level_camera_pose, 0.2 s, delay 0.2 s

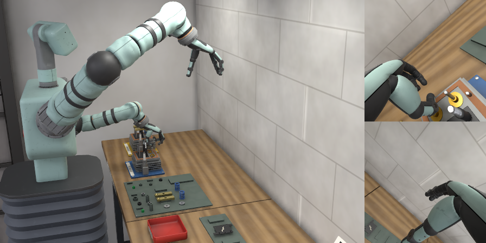R 61 292 1413, 0 100 0, 97 0 24, 81, tips 13 -10 103, 18 89 104, 3 90 105. L -149 764 2033, 1 99 -11, -96 -2 -29, 11, tips 15 -23 92, 14 -57 95, 5 -37 64. Base. Camera 1756, -1 30 95, 100 3 0
R515573603500600500597500524081t500500500i500500500m500500500 L463691758501599489404498471011t500500500i500500500m500500500 B500500500

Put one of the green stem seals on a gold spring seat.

L463691758501599489404498471081t498533511i505469510m500449541
